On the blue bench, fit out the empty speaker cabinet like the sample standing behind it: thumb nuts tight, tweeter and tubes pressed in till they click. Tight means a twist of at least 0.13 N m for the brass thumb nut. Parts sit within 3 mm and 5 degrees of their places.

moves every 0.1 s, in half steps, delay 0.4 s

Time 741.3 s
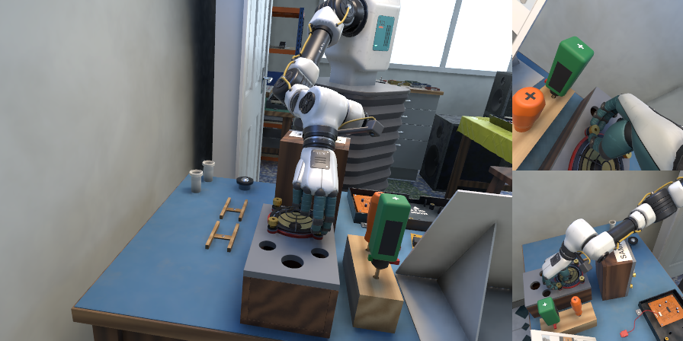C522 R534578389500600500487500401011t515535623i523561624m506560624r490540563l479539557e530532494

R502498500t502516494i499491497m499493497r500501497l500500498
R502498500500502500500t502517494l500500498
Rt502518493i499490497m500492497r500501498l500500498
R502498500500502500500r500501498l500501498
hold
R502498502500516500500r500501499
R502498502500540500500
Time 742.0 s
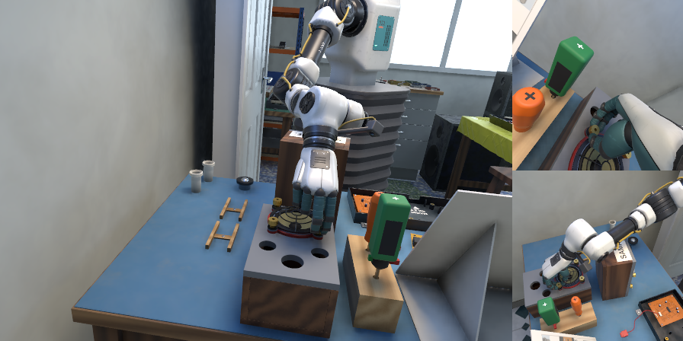C522 R534578389500600500487500401009t515535623i524560624m506559623r490541558l479540553e530532494

R504498501500562500500
R504498499500572502500t504518493r499501499
R504498499500558502500
R502498500500534502500
Rt506519493r500501500
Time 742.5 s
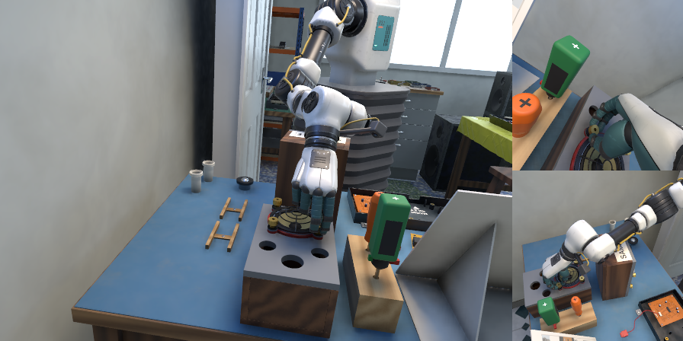C522 R534578389501600500476500403009t514536623i524560624m506558624r490542556l478541551e532533493

hold
R500498502
R500498502500506500500t508523491i497491497m499491496
R500498500500534500500t509529486i497488495m499488494
R500498500500558500500t510530486i497487495m499487494
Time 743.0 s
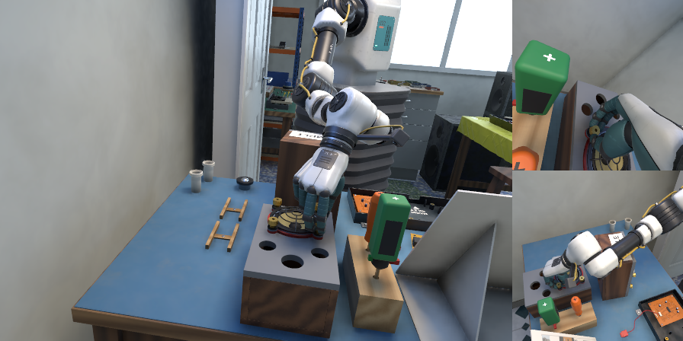C522 R535578389500600500442500418008t512536623i524558624m506559624r490543556l478541551e543534490

R502498502500552500500t510532485i497486495m499486494
hold
R500498502
R498498502500502500500t510530485i497485494
Rt510528487i498486494m500487494
